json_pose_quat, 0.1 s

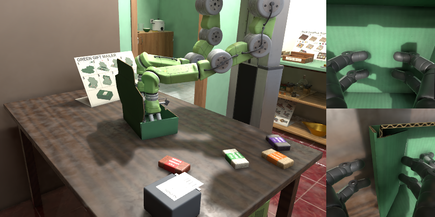R 489 -153 38, 13 21 -97, 4 98 21, 62, tips 18 -33 133, 18 44 144, -18 43 144, -18 -26 131. L 512 7 1, 0 -1 -100, 4 100 -1, 40, tips 18 28 131, 18 -28 131, -18 -28 131, -18 28 131. Base. Camera 1003 1071 544, -43 -83 -35, -89 45 2
{"right": {"position": [0.489, -0.153, 0.038], "rotation": [0.061, 0.026, 0.992, 0.105], "gripper": 0.062, "thumb": [0.018, -0.033, 0.133], "index": [0.018, 0.044, 0.144], "middle": [-0.018, 0.043, 0.144], "ring": [-0.018, -0.026, 0.131]}, "left": {"position": [0.512, 0.007, 0.001], "rotation": [0.002, 0.018, 1.000, -0.003], "gripper": 0.040, "thumb": [0.018, 0.028, 0.131], "index": [0.018, -0.028, 0.131], "middle": [-0.018, -0.028, 0.131], "ring": [-0.018, 0.028, 0.131]}, "base": [0.000, 0.000, 0.000]}

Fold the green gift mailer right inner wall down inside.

{"right": {"position": [0.485, -0.156, 0.031], "rotation": [0.083, 0.027, 0.992, 0.088], "gripper": 0.059, "thumb": [0.018, -0.032, 0.132], "index": [0.018, 0.042, 0.145], "middle": [-0.018, 0.042, 0.144], "ring": [-0.018, -0.021, 0.131]}, "left": {"position": [0.509, 0.008, -0.008], "rotation": [0.000, 0.018, 1.000, 0.000], "gripper": 0.046, "thumb": [0.018, 0.029, 0.131], "index": [0.018, -0.033, 0.135], "middle": [-0.018, -0.030, 0.131], "ring": [-0.018, 0.029, 0.133]}}
